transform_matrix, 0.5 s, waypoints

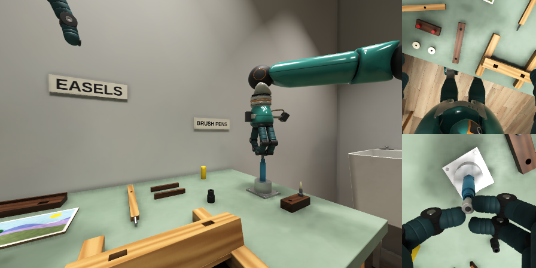R 330 -510 114, 0 0 -100, -72 70 -1, 4, tips 0 -12 129, 12 11 131, -12 7 129. L 439 -15 325, 0 0 -100, 0 -100 0, 126, tips 0 75 145, 12 -74 147, -12 -74 147. Base. Camera 158 -65 182, 69 -73 -1, -73 -69 0
right matrix: -0.698 -0.716 0.004 0.330 -0.716 0.698 -0.004 -0.510 0.000 -0.006 -1.000 0.114; gripper: 0.004; thumb: 0.000 -0.012 0.129; index: 0.012 0.011 0.131; middle: -0.012 0.007 0.129
left matrix: 1.000 0.000 0.000 0.439 0.000 -1.000 0.000 -0.015 0.000 0.000 -1.000 0.325; gripper: 0.126; thumb: 0.000 0.075 0.145; index: 0.012 -0.074 0.147; middle: -0.012 -0.074 0.147
base: 0.000 0.000 0.000

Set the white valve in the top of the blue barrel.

right matrix: -0.698 -0.716 0.005 0.330 -0.716 0.698 -0.004 -0.510 -0.001 -0.006 -1.000 0.110; gripper: 0.008; thumb: 0.000 -0.015 0.129; index: 0.012 0.014 0.130; middle: -0.012 0.010 0.129
left matrix: 1.000 0.000 0.000 0.439 0.000 -1.000 0.000 -0.015 0.000 0.000 -1.000 0.326
